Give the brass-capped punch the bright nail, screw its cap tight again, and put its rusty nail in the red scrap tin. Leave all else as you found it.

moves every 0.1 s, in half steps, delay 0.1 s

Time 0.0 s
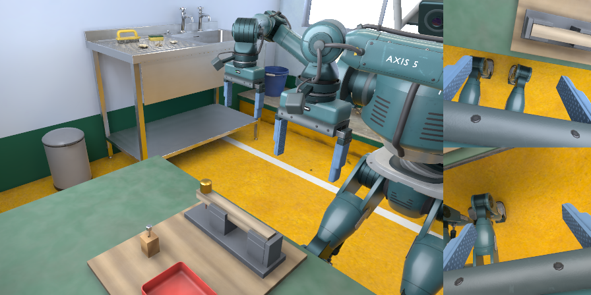C528 R515583467501600500434501575110e541532537 L539575377500600501434500575110e607530349

hold
B501499500
B502495501
B504490501
B505484502
B507479502
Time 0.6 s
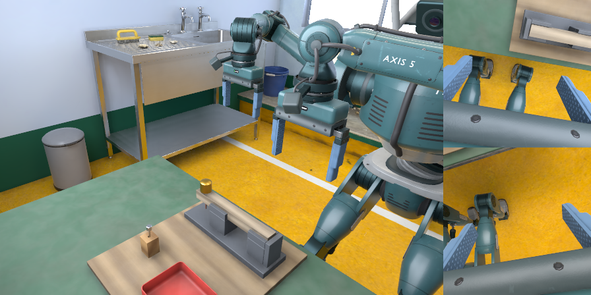C528 R514583467501600500434500575110e539532538 L537575377500600501434500575110e606530350

B509475503
B511472503
B512468504
B513465504
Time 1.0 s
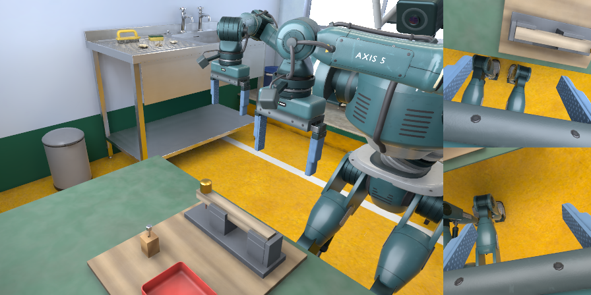C528 R504583472501600500433500574110e529532542 L528575382500600501433500574110e597530355

B514463504
B514463504
B514462505
B514462505
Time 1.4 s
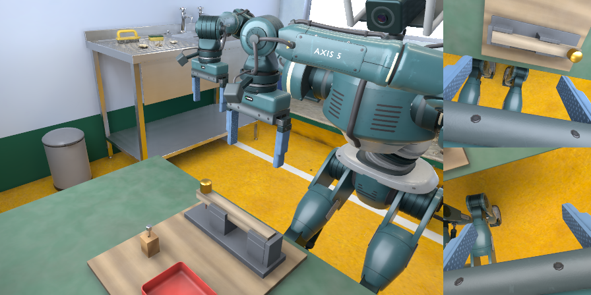C528 R489583478501600500432501573110e514532549 L514575388500600501432500573110e584530362

B514463504
B513465504
B512468503
B511471503
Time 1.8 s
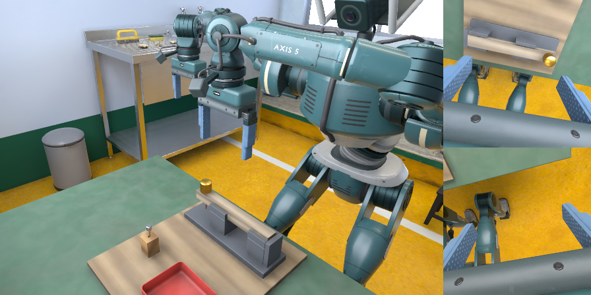C528 R474583484501600500431501573110e498532555 L500575395500600501431500573110e570530369

B509475503
B508479503
B506484502
B504489501
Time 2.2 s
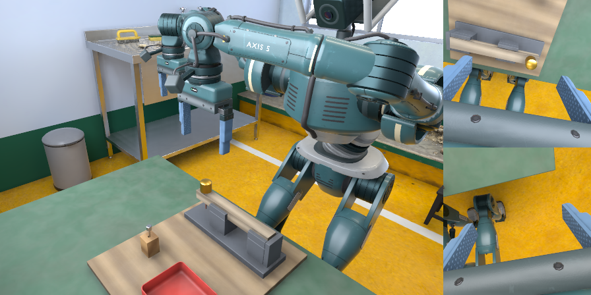C528 R464583488501600500430501572110e486532559 L491575399500600500430500572110e561530374

B502494501
hold
hold
hold
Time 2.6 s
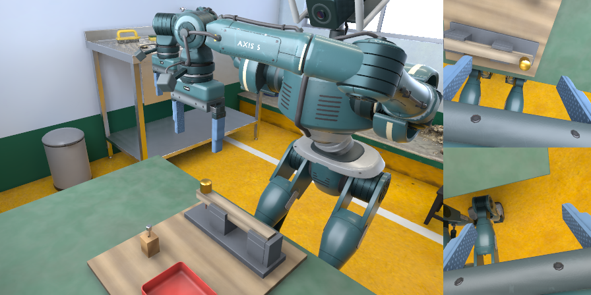C528 R461583489501600500430501572110e483532561 L488575400500600500430500572110e558530376

hold
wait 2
R499500502
R498502503498502499500
R496504505497506498500
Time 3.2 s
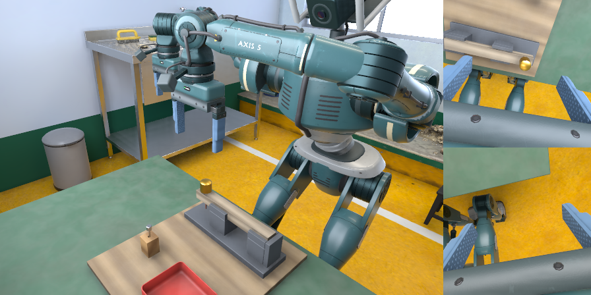C528 R461583489501600500430501572110e483532561 L488575400500600501430500572110e558530375

R495506504495508496500
R495508504492508497500e498532513
R495510504491508496500e496542515
R493512502492510494500e494542511
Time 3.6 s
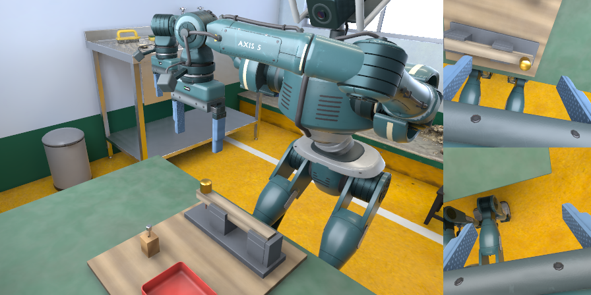C528 R460584490503600496434505575110e483536563 L488575400500600501430500572110e558529375

R493514500493510492500e493542510
R494516495492508491500e488548503
R496518489492506491500e484550501
R498520483492504491500e480550493
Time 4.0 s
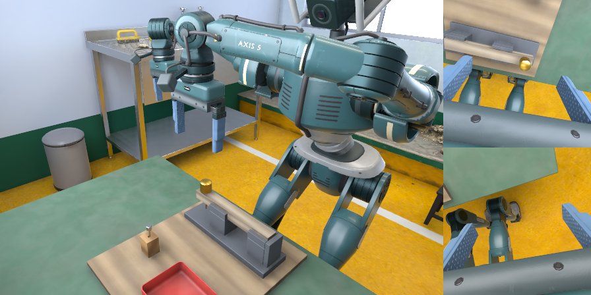C528 R458587490508599489439513578110e481545564 L488575400500600501430500572110e558530375

R498518476493502492500e477546488
R500516470495502494500e472546481
R499514464495498494500
R501510461496496495500e467538468
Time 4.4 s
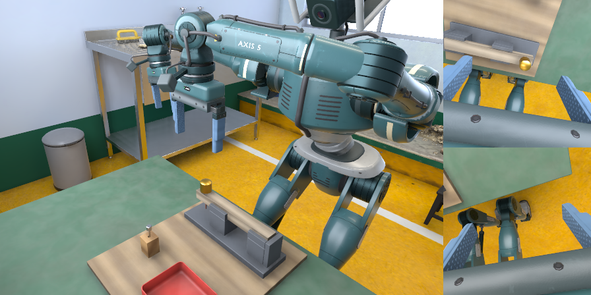C528 R458590485513598484442520579110e477555562 L488575400500600501430500572110e558530375

R501508458500494497500e464528461 Le500500500
R502504457503494500500e464518458
R500498453505492504500e463506450 Le500502500
R501494456506492505500e463498453
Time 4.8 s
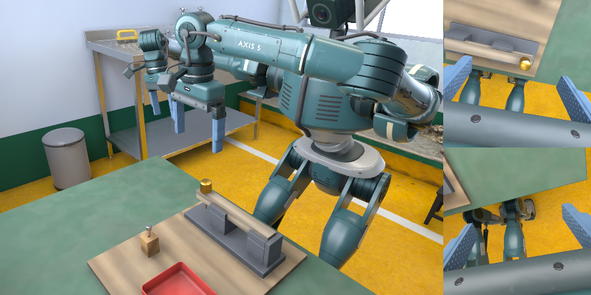C528 R458592477516597484440522577110e470562554 L488575400500600500430500572110e558530375

R500492463505494506500e471492456
R501490466507494508500e475486457 Le502496501
R498488469508494509500e477480458 Le502498501
R497486473510494510500e481476461
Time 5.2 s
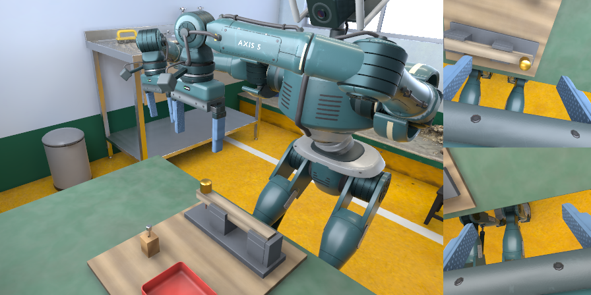C528 R459591468512599490435516574110e463560544 L488575400500600500430500572110e558529375

R497486478507496510500e485478466
R496488482507496510500e489478472
R498490486506498509500e492478477
R498490489506498509500e495480484
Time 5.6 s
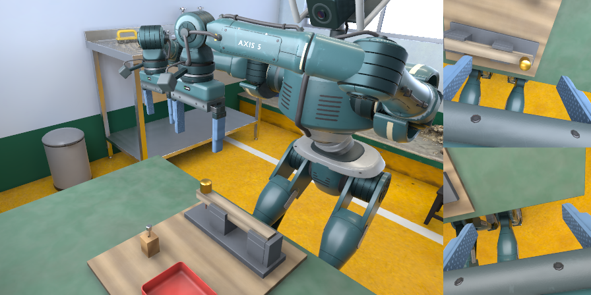C528 R458588463505600497431506572110e460555537 L488574400500600500430500572110e558529376

R498492493
R498494496503500502500
hold
hold
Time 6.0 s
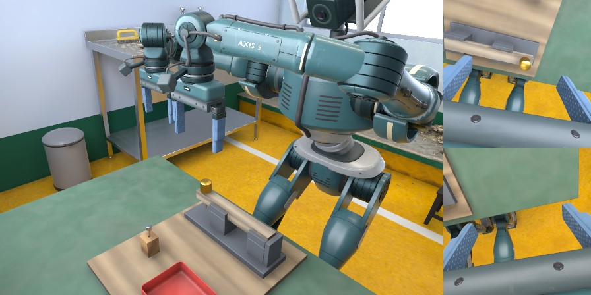C528 R457586462500600500431500572110e459553534 L488575400500600501430500572110e558529376

hold
L503516510500512500495
L506532519500524500488
L507542528500530500500
